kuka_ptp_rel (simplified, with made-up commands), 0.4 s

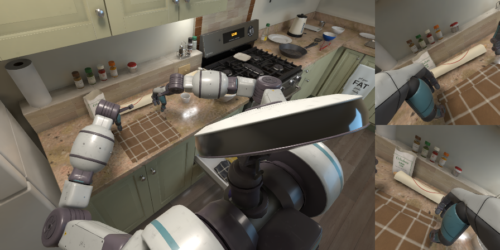R joints 100 50 -86 98 53 -59 59, 828 -216 1020, 5 9 -99, 100 -1 5, 48, tips 22 24 153, 30 92 154, 6 92 155. L joints 73 27 -47 98 32 -82 48, 823 58 1024, 5 -12 -99, -100 2 -6, 48, tips 21 -24 153, 30 -92 154, 5 -91 154. Torso joints 503. Base. Camera 7 254 1796, 54 -46 -71, -62 -79 4

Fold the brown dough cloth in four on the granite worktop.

R: PTP_REL {A1 0.29, A2 -0.30, A3 -2.55, A4 2.87, A5 -2.07, A6 -3.34, A7 1.80}
R: GRIP(47.6)
L: PTP_REL {A1 -0.81, A2 -0.13, A3 -2.65, A4 2.38, A5 -3.39, A6 -4.65, A7 1.99}
L: GRIP(47.7)
